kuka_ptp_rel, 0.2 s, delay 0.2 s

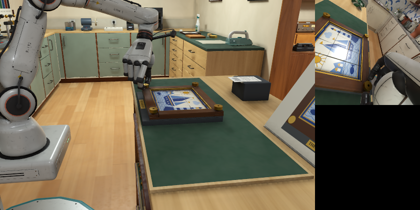R joints -29 16 91 -68 127 96, 506 129 43, 0 1 -100, -36 -93 -1, 23, tips 23 36 155, 24 98 156, 9 62 105, -14 57 93, -31 56 84. Torso joints 330. Base. Camera 427 -855 346, 12 93 -36, 99 -13 1

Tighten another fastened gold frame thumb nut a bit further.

PTP_REL {A1 -0.07, A2 -1.13, A3 -0.89, A4 -2.28, A5 2.21, A6 -3.57}
GRIP(22.1)
SET_index({index_x 0.4, index_y -0.9, index_z 0.0})
